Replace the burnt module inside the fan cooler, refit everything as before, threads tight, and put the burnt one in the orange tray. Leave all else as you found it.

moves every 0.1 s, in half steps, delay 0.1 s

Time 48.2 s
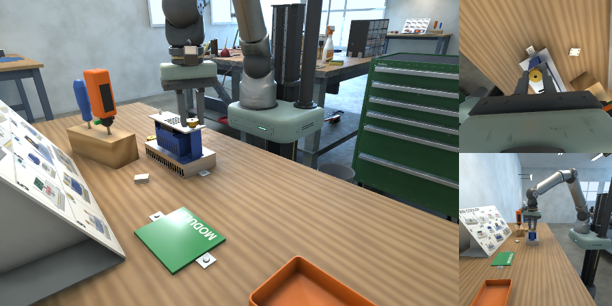C525 R478552398500600500409500459027e504458478

R502498498500382500500
R502498498500382500500
R502498498500384500500
R502498498500384500500
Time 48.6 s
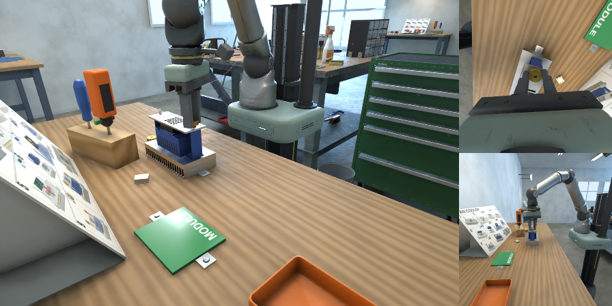C525 R478552398500600500475500403027e498459479

R502498498500384500500
R502498498500384500500
R502498498500386500500
R502498498500408500500
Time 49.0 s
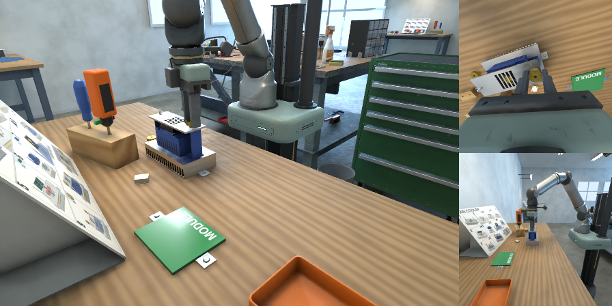C525 R478552398500600500560500420027e492460481

R502498498500436500500
R502498498500452500500
R502498498500456500500
R502500500502456500500e476512503
